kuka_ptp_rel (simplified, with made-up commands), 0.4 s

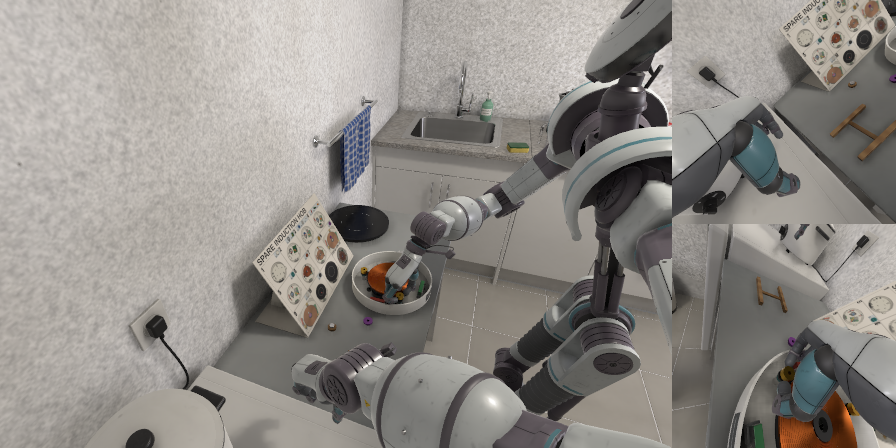R joints 31 34 -54 122 30 -67 7, 454 21 825, 2 -4 -100, 57 82 -2, 17, tips 24 32 133, 26 83 135, 9 55 85. L joints 28 93 -44 115 71 -27 14, 521 500 955, 1 0 -100, -95 31 0, 50, tips 21 -10 153, 21 -106 155, 8 -54 93. Torso joints 550. Base. Camera 301 879 1702, 33 -76 -56, -93 -37 -4

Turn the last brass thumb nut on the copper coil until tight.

R: PTP_REL {A1 13.26, A2 0.18, A3 -8.43, A4 -10.07, A5 33.52, A6 -2.08, A7 -44.87}
R: GRIP(16.7)
R: SET_middle({middle_x 0.0, middle_y 0.0, middle_z 6.2})
L: PTP_REL {A1 -0.03, A2 -0.07, A3 -0.02, A4 -0.01, A5 -0.10, A6 -0.06, A7 0.06}
L: GRIP(49.4)
